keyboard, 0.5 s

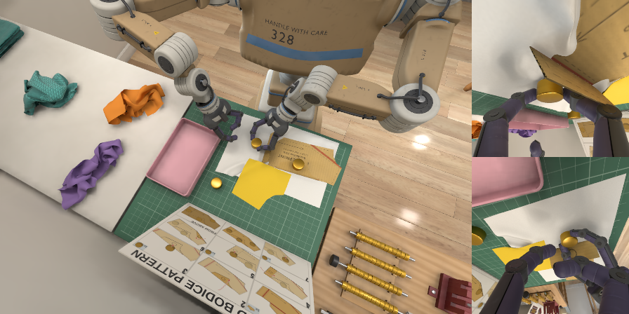R -52 657 311, 37 91 -20, 64 -9 76, 0, tips 0 0 146, 0 11 108. L 22 721 314, -55 79 -27, 44 0 -90, 28, tips 0 22 145, 0 -23 146. Base. Camera 1522, -7 94 34, 100 7 0

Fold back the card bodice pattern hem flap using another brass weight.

R> a9 r13 w5 L> a5 r20 w3 x15
